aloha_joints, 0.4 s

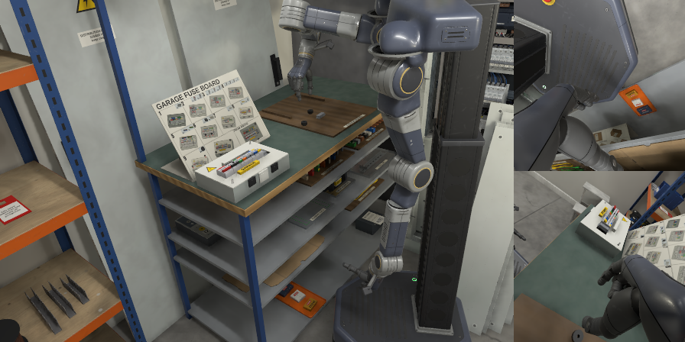R joints 2 102 113 93 -89 -102 -151, 374 -358 1023, -9 6 -99, 48 88 0, 35, tips 15 12 125, 15 82 126, 7 43 74, -10 40 66, -21 39 59. L joints 37 -10 2 18 70 -37 48, 171 92 513, 72 -58 -38, 49 6 87, 96, tips 15 12 123, 21 -106 124, 4 -106 125, -13 -107 122, -28 -104 102. Torso joints 660. Base. Camera 162 1231 1616, 23 -84 -50, -97 -21 -10
[0.646, -0.179, 0.037, 0.318, 1.223, -0.649, 0.834, 1.00, 0.015, 0.012, 0.123, 0.021, -0.106, 0.124, 0.004, -0.106, 0.125, -0.013, -0.107, 0.122, -0.028, -0.104, 0.102, 0.036, 1.786, 1.980, 1.631, -1.562, -1.780, -2.635, 0.37, 0.015, 0.012, 0.125, 0.015, 0.082, 0.126, 0.007, 0.043, 0.074, -0.010, 0.040, 0.066, -0.021, 0.039, 0.059, 0.660, 0.000, 0.000, 0.000]

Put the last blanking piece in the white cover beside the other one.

[0.646, -0.179, 0.036, 0.318, 1.223, -0.648, 0.835, 1.00, 0.015, 0.012, 0.123, 0.021, -0.106, 0.124, 0.004, -0.106, 0.125, -0.013, -0.107, 0.122, -0.028, -0.104, 0.102, 0.352, 1.775, 2.027, 1.408, -1.698, -1.795, -2.709, 0.37, 0.015, 0.012, 0.125, 0.015, 0.081, 0.126, 0.007, 0.043, 0.074, -0.010, 0.040, 0.066, -0.021, 0.039, 0.059, 0.660, 0.000, 0.000, 0.000]
